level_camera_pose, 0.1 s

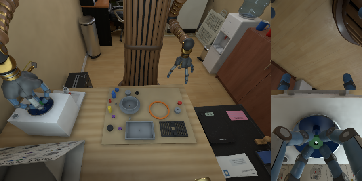R -444 517 346, 0 100 0, 69 0 -73, 24, tips 0 -23 178, 21 -1 178, 0 21 178, -23 0 178. L 422 740 841, 11 99 0, -97 10 -22, 195, tips 0 110 179, 110 0 179, 0 -110 179, -110 0 179. Base. Camera 1492, 3 76 65, 100 -4 0
R389629337500600500569500427024t500500500i500500500m500500500r500500500 L606685460511599500403510478195t500500500i500500500m500500500r500500500 B500500500

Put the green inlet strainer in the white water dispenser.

R389633337500600500569500427009t500511494i484499492m499485492r517500490
